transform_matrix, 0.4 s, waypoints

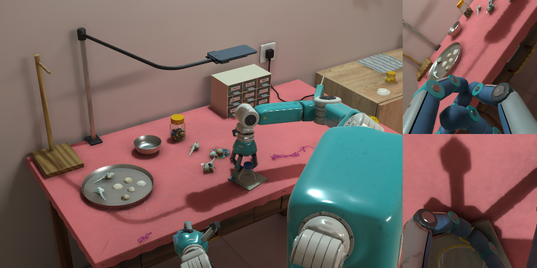R 444 -358 6, 0 5 -100, -100 2 0, 1, tips 0 -8 111, 96 0 109, 0 7 112, -96 0 109. L 417 148 120, 54 -81 -24, -83 -56 1, 0, tips 0 6 123, 12 0 124, 0 -6 122, 17 0 79. Camera -106 1186 1106, 36 -78 -50, -91 -42 0
right matrix: -0.017 -1.000 -0.003 0.444 -0.999 0.016 0.050 -0.358 -0.049 0.004 -0.999 0.006; gripper: 0.001; thumb: 0.000 -0.008 0.111; index: 0.096 0.000 0.109; middle: 0.000 0.007 0.112; ring: -0.096 0.000 0.109
left matrix: 0.141 -0.830 0.540 0.417 -0.196 -0.558 -0.806 0.148 0.971 0.008 -0.241 0.120; gripper: 0.000; thumb: 0.000 0.006 0.123; index: 0.012 0.000 0.124; middle: 0.000 -0.006 0.122; ring: 0.017 0.000 0.079

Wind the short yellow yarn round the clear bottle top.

right gripper: 0.000; thumb: 0.000 0.001 0.111; middle: 0.000 -0.002 0.112
left index: 0.012 0.000 0.123; ring: 0.017 0.000 0.080
